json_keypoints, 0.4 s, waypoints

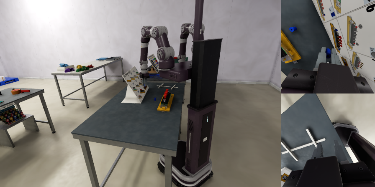R 319 -261 122, 0 0 -100, -94 -34 0, 34. L 380 183 123, -1 1 -100, 98 17 0, 16. Base. Camera -777 921 569, 80 -47 -36, -53 -85 -7
{"right": {"points": [318.2, -260.6, 242.3, 343.9, -251.3, 122.4, 293.2, -269.9, 122.3]}, "left": {"points": [380.2, 181.7, 243.5, 397.1, 185.6, 123.4, 362.0, 179.5, 123.5]}, "base": [0.0, 0.0, 0.000]}

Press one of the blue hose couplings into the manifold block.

{"right": {"points": [318.0, -260.6, 242.3, 343.7, -251.4, 122.4, 293.0, -269.7, 122.3]}, "left": {"points": [378.5, 172.5, 231.6, 388.9, 174.5, 111.7, 369.2, 170.8, 111.5]}, "base": [0.5, -0.3, -0.001]}
